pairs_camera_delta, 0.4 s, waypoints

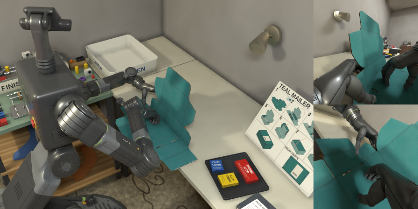R -47 101 1741, 3 79 62, 60 -51 62, 52, tips 15 14 124, 21 82 126, 4 80 125, -12 82 122, -27 84 109. L -17 3 1817, 18 96 -21, -92 24 32, 79, tips 15 1 124, 21 -93 125, 4 -94 125, -12 -95 122, -28 -95 107. Base. Camera 1894, -2 -80 -60

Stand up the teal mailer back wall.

R: position x=-1 y=+11 z=+6 rotation rx=-0.7 ry=-0.2 rz=+0.1 grip=+10 thumb thumb_x=+1 thumb_y=-5 thumb_z=+1 index index_x=+0 index_y=+2 index_z=+0 middle middle_x=+0 middle_y=+8 middle_z=+2 ring ring_x=+0 ring_y=+0 ring_z=+0 little little_x=+0 little_y=+0 little_z=+0 | L: position x=-6 y=+9 z=+3 rotation rx=+8.2 ry=+7.1 rz=-3.1 grip=-2 thumb thumb_x=+0 thumb_y=+0 thumb_z=+0 index index_x=+1 index_y=+5 index_z=+1 middle middle_x=+0 middle_y=+0 middle_z=+0 ring ring_x=+0 ring_y=-1 ring_z=+0 | base forward=+0 left=+0 turn_left=+0.0
